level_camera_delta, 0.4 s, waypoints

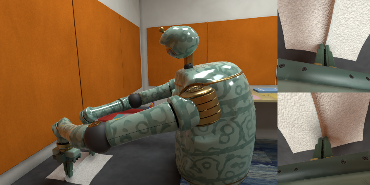R -272 473 910, 0 100 1, -96 0 29, 3. L -327 473 730, 0 100 1, 95 0 -31, 3. Base. Camera 493, -1 17 99, 100 5 0

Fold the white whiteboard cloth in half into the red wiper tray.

R500454500500500500502 L500454499501500500502 B500501500
